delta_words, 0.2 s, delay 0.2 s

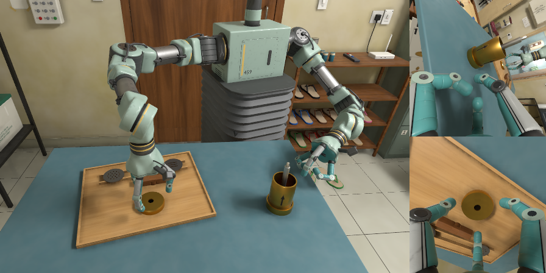R -146 546 542, 0 100 0, -95 0 -30, 90, tips 0 -53 147, 46 26 147, -46 27 147. L 312 546 632, -72 34 -61, -26 -94 -22, 9, tips 0 0 147, 16 -9 108, -16 -10 109. Base. Camera 1402, 1 55 83, 100 -1 0

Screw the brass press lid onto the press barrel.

R right 2 down 26 near 2 close 9t500505500i496498500m504497500 L right 0t500499500i500500501m500500500 B500500500
